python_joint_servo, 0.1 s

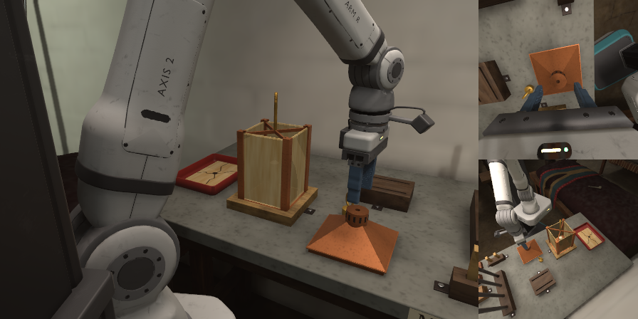R joints 49 14 115 0 51 -110, 350 -336 844, 0 0 -100, -87 49 0, 62. Torso joints 323. Camera -267 -188 1137, 92 12 -36, 13 -99 -1
arm.servo_j([0.860, 0.244, 2.012, 0.004, 0.886, -1.916])
arm.gripper.move(0.062)
torso.move(0.323)

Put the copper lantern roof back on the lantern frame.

arm.servo_j([0.859, 0.252, 2.019, 0.004, 0.871, -1.916])
